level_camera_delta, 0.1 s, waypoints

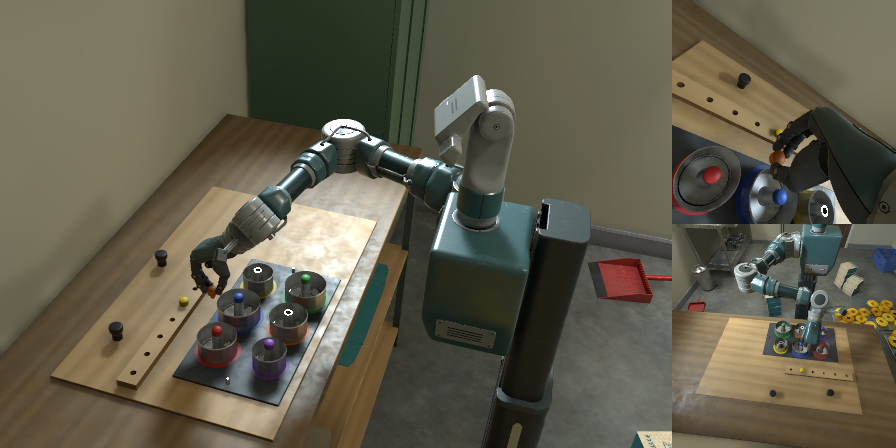R -220 1012 1190, 0 100 0, -91 0 42, 12, tips 15 29 124, 24 56 125, 6 55 124, -10 40 62, -21 40 55. Base. Camera 1135, 2 58 82, 100 -4 0

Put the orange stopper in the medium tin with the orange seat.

R580500500500505499488t503524492i497487495m499489495r500500497l500500498 B500500500
